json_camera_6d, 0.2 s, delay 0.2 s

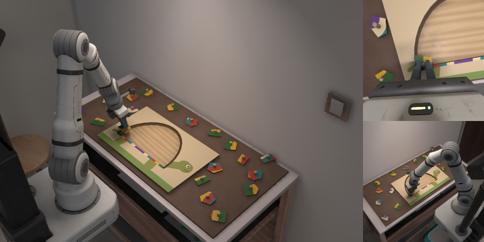R -251 14 1860, 19 66 72, 61 49 -62, 11. Base. Camera 2068, -3 -77 -64
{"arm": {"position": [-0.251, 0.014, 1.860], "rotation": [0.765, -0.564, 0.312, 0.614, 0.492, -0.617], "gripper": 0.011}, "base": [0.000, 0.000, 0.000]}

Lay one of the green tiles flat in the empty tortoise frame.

{"arm": {"position": [-0.248, 0.035, 1.873], "rotation": [0.765, -0.563, 0.313, 0.615, 0.492, -0.617], "gripper": 0.000}, "base": [0.000, 0.000, 0.000]}
